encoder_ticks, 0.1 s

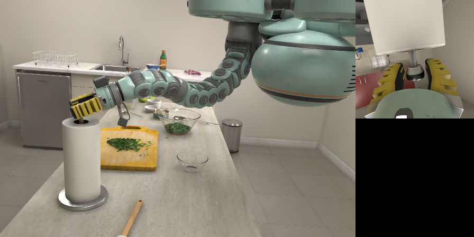R joints -99 20 6 14 -22 -17 28, 326 639 275, 37 86 -35, -92 39 0, 43. Torso joints 734. Camera -409 993 504, 67 -68 -29, -70 -71 7
925,2270,2120,2209,1800,1853,2365,43,734

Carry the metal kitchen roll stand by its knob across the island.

1039,2258,2081,2229,1987,1857,2150,42,734
